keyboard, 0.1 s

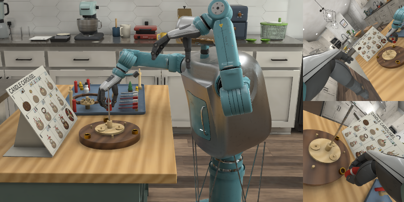R -193 525 1635, 0 100 1, -87 0 -49, 17, tips 15 30 124, 23 63 125, 7 63 125. L 67 245 1248, -25 97 3, 96 26 -12, 96, tips 15 12 123, 21 -106 124, 4 -106 125. Base. Camera 626, 0 30 96, 100 0 0

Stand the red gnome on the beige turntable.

R> d3 r3 s21 x15
